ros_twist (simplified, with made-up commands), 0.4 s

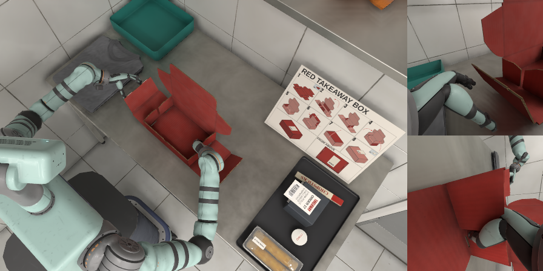R 543 -114 18, 53 0 -85, 1 100 0, 0, tips 14 39 101, 17 49 105, 4 47 104. L 525 282 61, 4 -60 -80, -98 12 -14, 80, tips 13 7 104, 17 -85 105, 3 -85 105. Base. Camera 188 -396 1185, 31 25 -92, 65 -76 1

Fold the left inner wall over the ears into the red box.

right_twist: {linear: {x: 0.000, y: 0.000, z: 0.000}, angular: {x: 0.00, y: 0.00, z: 0.00}}
right_gripper: {position: 0.000}
right_thumb: {thumb_x: 0.000, thumb_y: 0.000, thumb_z: 0.000}
right_index: {index_x: 0.000, index_y: 0.000, index_z: 0.000}
right_middle: {middle_x: 0.000, middle_y: 0.000, middle_z: 0.000}
left_twist: {linear: {x: 0.002, y: -0.054, z: -0.067}, angular: {x: -0.12, y: -0.55, z: 0.05}}
left_gripper: {position: 0.080}
left_thumb: {thumb_x: 0.000, thumb_y: 0.000, thumb_z: 0.000}
left_index: {index_x: 0.000, index_y: 0.000, index_z: 0.000}
left_middle: {middle_x: 0.000, middle_y: 0.000, middle_z: 0.000}
cmd_vel: {linear: {x: 0.000, y: 0.000}, angular: {z: 0.000}}
